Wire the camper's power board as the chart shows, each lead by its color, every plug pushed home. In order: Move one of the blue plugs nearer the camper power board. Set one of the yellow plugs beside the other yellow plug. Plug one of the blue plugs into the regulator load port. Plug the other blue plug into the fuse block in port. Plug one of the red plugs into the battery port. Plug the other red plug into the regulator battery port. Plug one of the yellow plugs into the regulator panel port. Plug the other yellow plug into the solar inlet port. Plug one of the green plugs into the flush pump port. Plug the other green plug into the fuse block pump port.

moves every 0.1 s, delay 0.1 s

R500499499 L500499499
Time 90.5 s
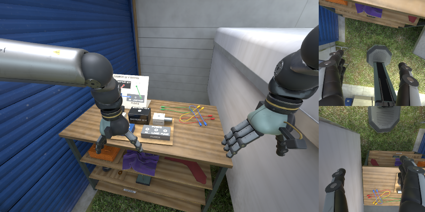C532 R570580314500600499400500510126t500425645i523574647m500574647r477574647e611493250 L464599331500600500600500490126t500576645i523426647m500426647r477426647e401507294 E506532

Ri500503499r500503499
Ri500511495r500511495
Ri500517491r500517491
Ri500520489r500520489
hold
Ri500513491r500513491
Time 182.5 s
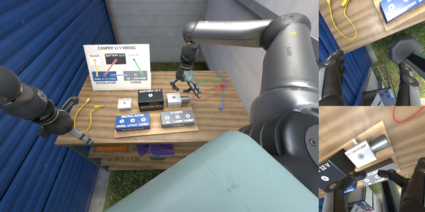C552 R534638379494598483594500467023t500479629i523603629m500519630r477603629e588543342 L417617305491598515589515457126t500576645i523426647m500426647r477426647e386506243 E469552

R553505497495509500500
R554505497494509500500
R553505497494508500500
R554507496494508499500
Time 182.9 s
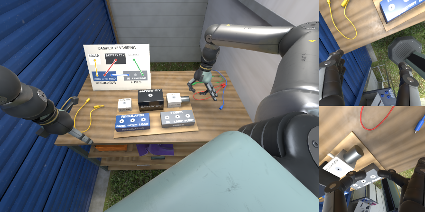C552 R558640379491597476589497455023t500479629i523603629m500519630r477603629e599545336 L417617305491598515589515457126t500576645i523426647m500426647r477426647e386506243 E469552

R554509497494508499500
R551513497495508499500
R548520497495508498500
R544527497495507498500
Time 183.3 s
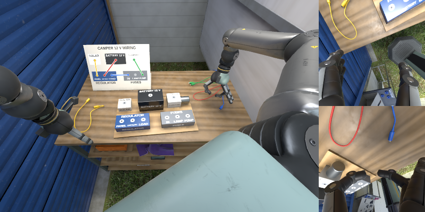C552 R581645378488594469583492444023t500479629i523603629m500519630r477603629e602549333 L417617305491598515589515457126t500576645i523426647m500426647r477426647e386506243 E469552

R535530498496505499500
R527530498498504499500
R518523498499503499500
R512515498499502500500
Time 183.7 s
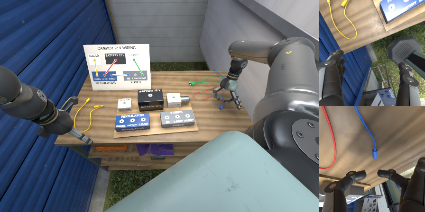C552 R598658377486592464577487438023t500479629i523603629m500519630r477603629e596556338 L417617305491598515589515457126t500576645i523426647m500426647r477426647e386506243 E469552

R506507498
hold
hold
hold
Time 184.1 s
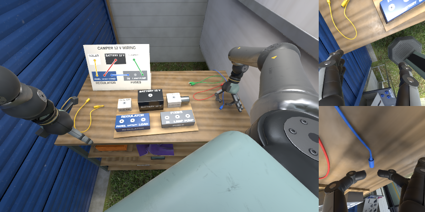C552 R601662377486592463576487437023t500479629i523603629m500519630r477603629e592560340 L417617305491598515589515457126t500576645i523426647m500426647r477426647e386506243 E469552

hold
hold
R499499497
hold
hold
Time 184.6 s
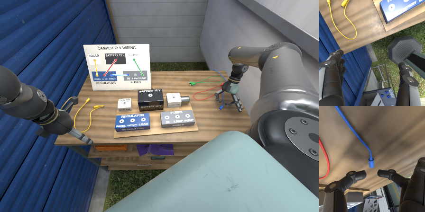C552 R601662377486592463576486437023t500479629i523603629m500519630r477603629e593560339 L417617305491598515589515457126t500576645i523426647m500426647r477426647e386506243 E469552

R499498498
hold
R500501496500501499500
R501507494
R501512494500501500500
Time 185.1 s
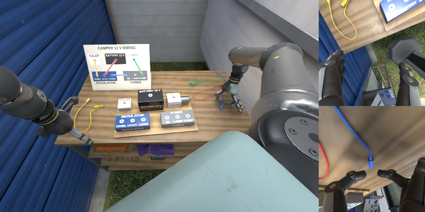C552 R601664376486592463576486436023t500479629i523603629m500519630r477603629e594560339 L417617305491598515589515457126t500576645i523426647m500426647r477426647e386506243 E469552

R501514495
R500513497
R499512498
R499509498
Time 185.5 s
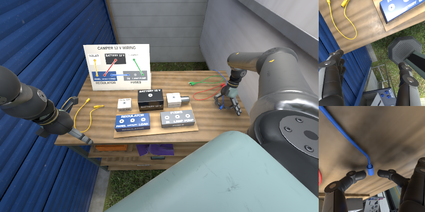C552 R601670375486592463575486436023t500479629i523603629m500519630r477603629e592564339 L417617305491598515589515457126t500576645i523426647m500426647r477426647e386506243 E469552

R499506499
R500504498
hold
Rt500498502
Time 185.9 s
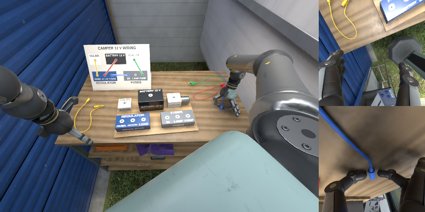C552 R601672376485592463575487436021t500480627i523603629m500519630r477603629e592565340 L417617305491598515589515457126t500576645i523426647m500426647r477426647e387506244 E469552

Rt500498503
hold
Rt500501502m500497500
R501501498t500503502m500495500
hold
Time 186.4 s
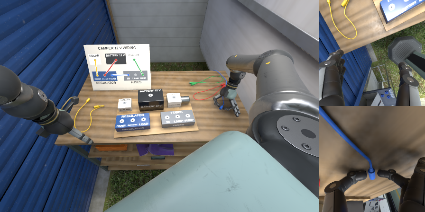C552 R601672376485592464576487436021t500480627i523603629m500519630r477603629e592565340 L417617306491598515589515457126t500576645i523426647m500426647r477426647e387506244 E469552

Rt500503502m500495500
Rt500502502m500495500
R501500496t500502502
Rt500498501m500499500
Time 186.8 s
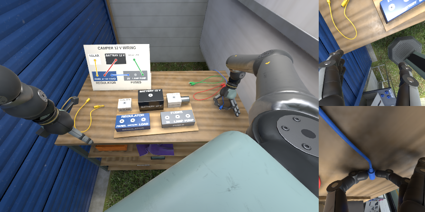C552 R601672376485592464576487436012t500484627i523603629m500514630r477603629e592565340 L417617305491598515589515457126t500576645i523426647m500426647r477426647e387506244 E469552

Rt500503498i500498501m500492495r500498501
Rt500508495i500496504m500484489r500496504
Rt500512493i500494505m500479485r500494505
Ri500494505m500481487r500494505
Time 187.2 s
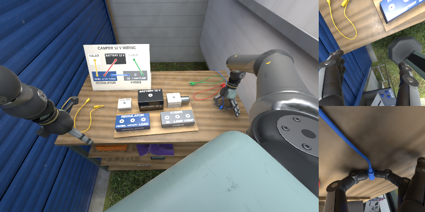C552 R601672376485592463575486436009t500484627i523600631m500511629r477600631e592565340 L417617305491598515589515457126t500576645i523426647m500426647r477426647e386506243 E469552

Rt500513494i500494505m500479487r500494505
Ri500494505r500494505
Ri500493505r500493505
Rt500513493m500479486
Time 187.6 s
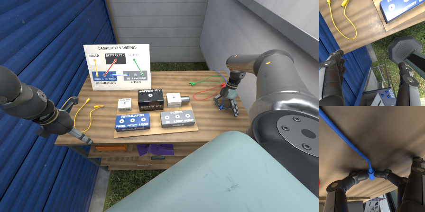C552 R601672376486592463575486436009t500485627i523594636m500511630r477594636e592565340 L417617305491598515589515457126t500576645i523426647m500426647r477426647e386506243 E469552

Ri500505496r500498501
R500500498i500505496r500494504
Ri500505496r500493504
Ri500506495
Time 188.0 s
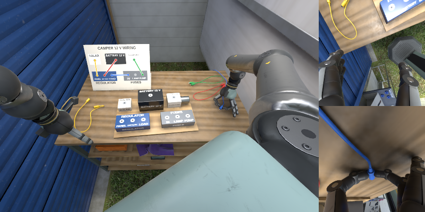C552 R601672376486592463575486436009t500485627i523596635m500511630r477588641e592565340 L417617305491598515589515457126t500576645i523426647m500426647r477426647e386506243 E469552

Ri500507493r500498501
Rr500498501
Ri500504496r500497501
hold
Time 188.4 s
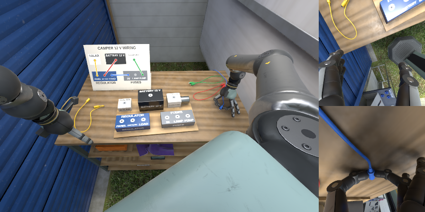C552 R601672376486592463575486436009t500485627i523602629m500511630r477583644e592565340 L417617305491598515589515457126t500576645i523426647m500426647r477426647e386506243 E469552

hold
hold
R499491499501501500500
R499482502
R498477504502502501500
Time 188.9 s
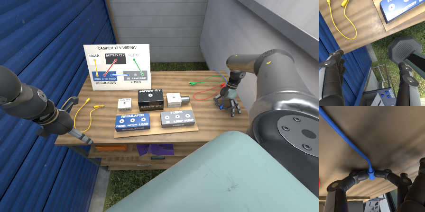C552 R601670376485592464575487435008t500485628i523604628m500511630r477579645e593562339 L417617305491598515589515457126t500576645i523426647m500426647r477426647e386506243 E469552

R497476505503502501500
R497474506504503502500
R496471507505503502500
R496469508505504502500
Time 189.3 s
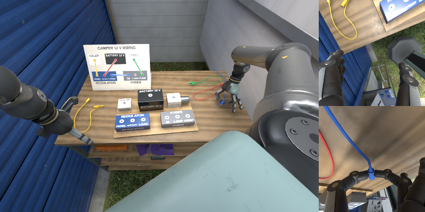C552 R600659379482593469573492432008t500485628i523604628m500511630r477579645e600556335 L417617305491598515589515457126t500576645i523426647m500426647r477426647e386506243 E469552

R496466510505504502500
R495464512506504503500
R495463513506505503500
R495463514507506503500
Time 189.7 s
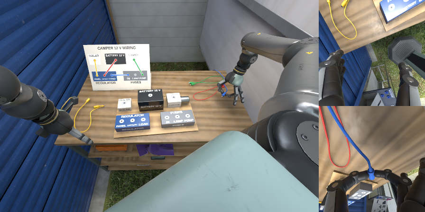C552 R598645385477595479568501427008t500485628i523604628m500511630r477579645e606551331 L417617305491598515589515457126t500576645i523426647m500426647r477426647e386506243 E469552

R495463516508506503500
R495464517508505502500
R495463518508506501500
R496463519509507501500
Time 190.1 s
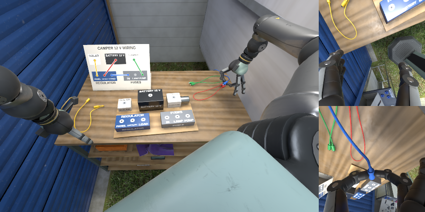C552 R596631393472596491562511423008t500485628i523604628m500511630r477579645e609547328 L417617305491598515589515457126t500576645i523426647m500426647r477426647e386506243 E469552

R496463521509507500500
R497464522510507499500
R497464524511507498500
R497463526512508498500
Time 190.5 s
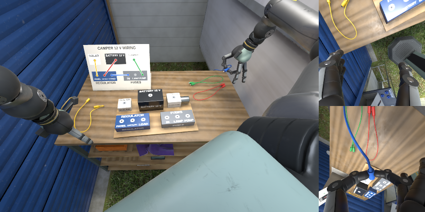C552 R594614405472596510553524418008t500485628i523604628m500511630r477579645e612542324 L417617305491598515589515457126t500576645i523426647m500426647r477426647e386506243 E469552

R497463528512509498500e499489499
R498463529513509497500
R499463530514509496500
R500466530514510496500
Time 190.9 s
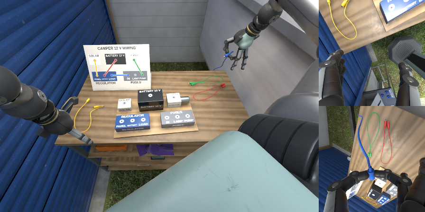C552 R594598418479593530543537418008t500485628i523604628m500511630r477579645e611539324 L417617305491598515589515457126t500576645i523426647m500426647r477426647e386506243 E469552

R499466532515510496500
R499468532515509496500
R500468533516509497500
R501471532516510497500
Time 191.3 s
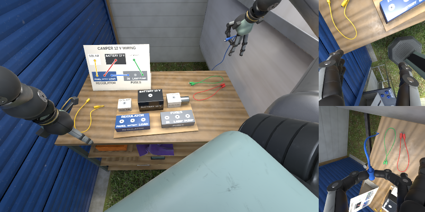C552 R594586432488586550535550421008t500485628i523604628m500511630r477579645e610537324 L417617305491598515589515457126t500576645i523426647m500426647r477426647e386506243 E469552

R501472532516510498500e495502505
R501473533517509499500
R502475533517508500500
R501474533517507501500
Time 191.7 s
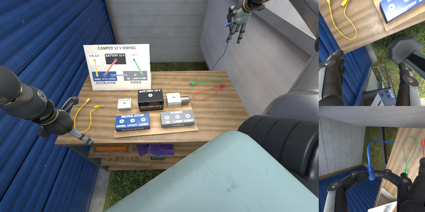C552 R595572450500570572525569433008t500485628i523604628m500511630r477580645e608537327 L417617305491598515589515457126t500576645i523426647m500426647r477426647e386506243 E469552

R501475533518507502500
R501474532518507503500
R501473532518507504500
R501471530518505505500
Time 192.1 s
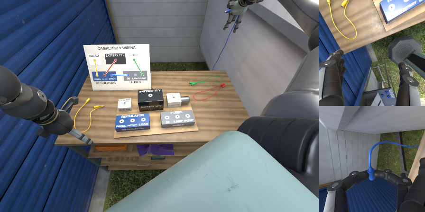C552 R595563463505552585517584448008t500485628i523604628m500511630r477580645e606537329 L417617305491598515589515457126t500576645i523426647m500426647r477426647e386506243 E469552

R501469527517504505500
R501468523515504505500
R501468520514503505500
R500469516513502505500
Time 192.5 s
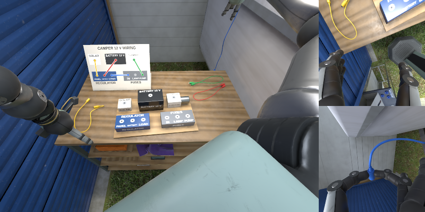C552 R596548478509529595505595471008t500485628i523604628m500511630r477580645e599536334 L417617305491598515589515457126t500576645i523426647m500426647r477426647e386506243 E469552

R500469514512502505500
R500471510510501504500
R500473507508501504500
R500475504506501503500
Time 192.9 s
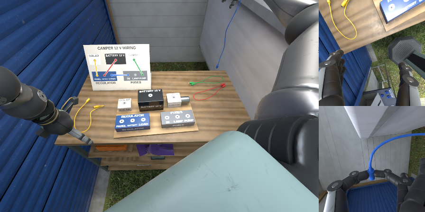C552 R596536484509515598499599485008t500485628i523604628m500511630r477580645e594535337 L417617305491598515589515457126t500576645i523426647m500426647r477426647e386506243 E469552

R499479501505500502500
R499483498503500502500
R500487497502500501500
R499490497
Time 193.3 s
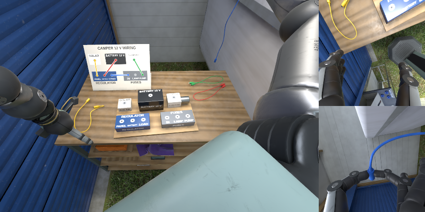C552 R596527486509508599494600492008t500485628i523604628m500511630r477580645e591533338 L417617305491598515589515457126t500576645i523426647m500426647r477426647e386506243 E469552

R499494498501500500500
R499496498
hold
R500498497
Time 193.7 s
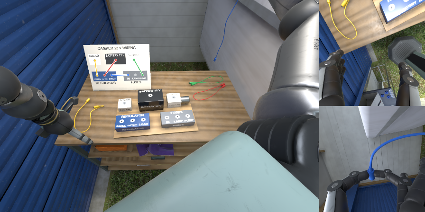C552 R596525486509507599494600493008t500485628i523604628m500511630r477580645e590533339 L417617305491598515589515457126t500576645i523426647m500426647r477426647e386506243 E469552

hold
hold
hold
R499498496
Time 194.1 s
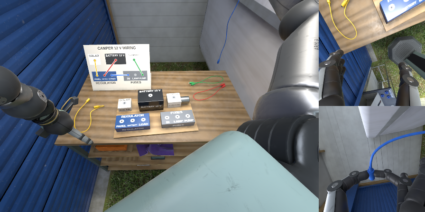C552 R596525486509507599494600493008t500485628i523604628m500511630r477580645e590533339 L417617305491598515589515457126t500576645i523426647m500426647r477426647e386506243 E469552

hold
hold
hold
hold
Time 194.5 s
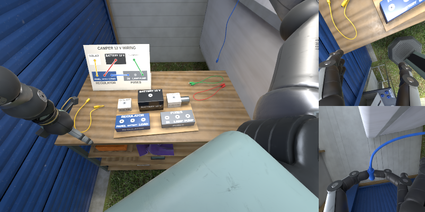C552 R596525486509507599494600493008t500485628i523604628m500511630r477580645e591533338 L417617305491598515589515457126t500576645i523426647m500426647r477426647e386506243 E469552

hold
R491496493500499505500
R482494488499497511500e507496495
R478492486499496514500
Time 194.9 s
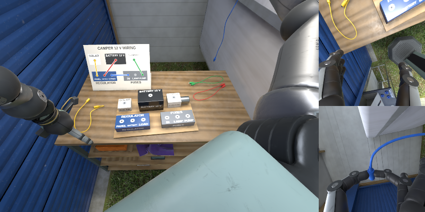C552 R595525485508508599491599493008t500485628i523604628m500511630r477580645e592533338 L417617305491598515589515457126t500576645i523426647m500426647r477426647e386506243 E469552

R476492485499495514500
R472492484498494516500
R468492483498493519500
R464491480497493522500
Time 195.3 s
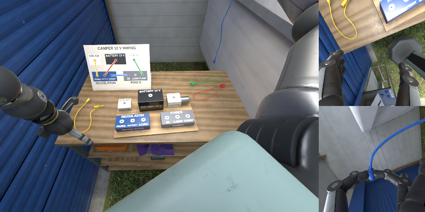C552 R584522480499511599470595489008t500485628i523604628m500511630r477580645e597533335 L417617305491598515589515457126t500576645i523426647m500426647r477426647e386506243 E469552

R460491478497493524500
R456490476496492527500
R453491475495491528500
R451493474494490530500
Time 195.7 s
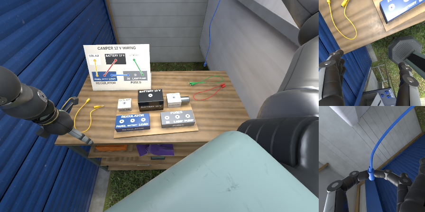C552 R566519471484513598439577480008t500485628i523604628m500511630r477580645e601535332 L417617305491598515589515457126t500576645i523426647m500426647r477426647e386506243 E469552

R451495475493490531500e503502498
R451499475492491531500
R454501475491492530500
R457507476490492530500
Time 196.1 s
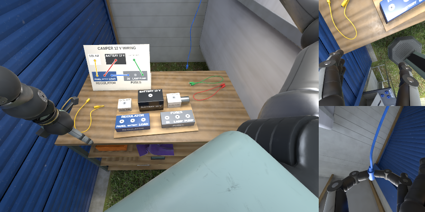C552 R542518459464511593414533462008t500485628i523604628m500511630r477580645e604538331 L417617305491598515589515457126t500576645i523426647m500426647r477426647e386506243 E469552

R461511478489492528500
R466516480488493526500
R471517483489494523500
R475517485490495520500
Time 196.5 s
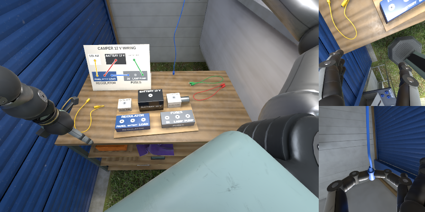C552 R527523451452509587412494452008t500485628i523604628m500511630r477580645e605541330 L417617305491598515589515457126t500576645i523426647m500426647r477426647e386506243 E469552

R479518487491496517500
R485518489492497514500
R490517491492498511500
R493515493493499508500
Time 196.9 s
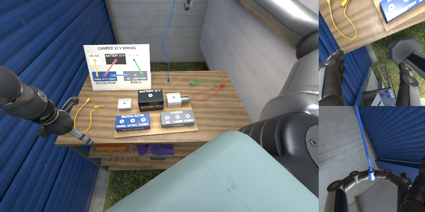C552 R518532446445508583422462451008t500485628i523604628m500511630r477580645e607545330 L417617305491598515589515457126t500576645i523426647m500426647r477426647e386506243 E469552

R496514495495499505500
R498511497497499503500
R500507498498500502500
R501503498
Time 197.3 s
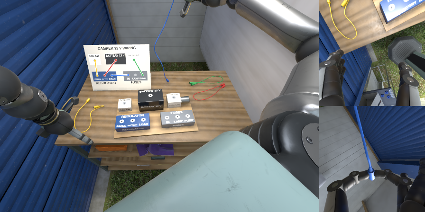C552 R516538445443509582425452453008t500485628i523604628m500511630r477580645e607547329 L417617305491598515589515457126t500576645i523426647m500426647r477426647e386506243 E469552

hold
hold
hold
hold
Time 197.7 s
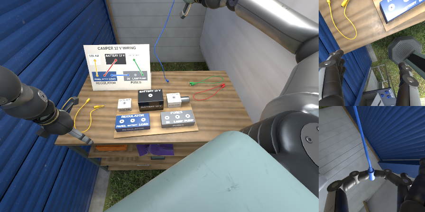C552 R517539445443510582426452454008t500485628i523604628m500511630r477580645e607547329 L417617305491598515589515457126t500576645i523426647m500426647r477426647e386506243 E469552

hold
R499499499
hold
hold
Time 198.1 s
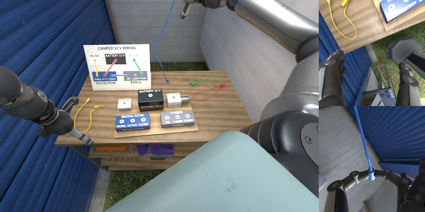C552 R516539445443510582425452454008t500485628i523604628m500511630r477580645e607547329 L417617305491598515589515457126t500576645i523426647m500426647r477426647e386506243 E469552

R500498498
hold
R499499497500500501500
R496503493498500503500
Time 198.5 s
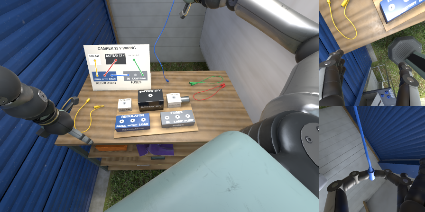C552 R516539445443509582426451454008t500485628i523604628m500511630r477580645e607547329 L417617305491598515589515457126t500576645i523426647m500426647r477426647e386506243 E469552

R492508486495501506500
R486515476491501511500
R480522468487501516500
R476527463484501518500
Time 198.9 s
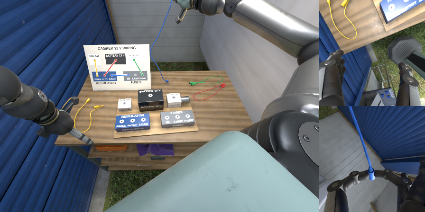C552 R511547436443511581434434463008t500485628i523604628m500511630r477580645e610549327 L417617305491598515589515457126t500576645i523426647m500426647r477426647e386506243 E469552

R475529462484501519500
R474531460483502520500
R475531460483502520500e500502500
R475530460482502520500
